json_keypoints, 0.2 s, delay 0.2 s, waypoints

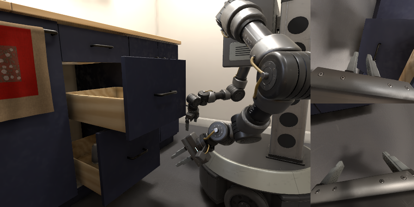R 439 -167 132, 22 -32 -92, -9 -95 31, 110. L 222 423 175, 77 15 -62, 63 0 78, 24. Camera -111 999 521, 59 -79 -18, -80 -59 -3
{"right": {"points": [412.6, -128.4, 242.1, 444.9, -105.3, 111.5, 433.7, -228.5, 151.7]}, "left": {"points": [129.6, 405.2, 249.1, 235.9, 423.1, 192.1, 208.6, 423.3, 158.0]}}

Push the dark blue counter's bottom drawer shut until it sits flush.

{"right": {"points": [413.4, -128.9, 221.4, 444.6, -105.2, 90.7, 434.0, -228.5, 130.4]}, "left": {"points": [129.6, 405.2, 228.0, 235.9, 423.2, 170.9, 208.6, 423.4, 136.9]}}
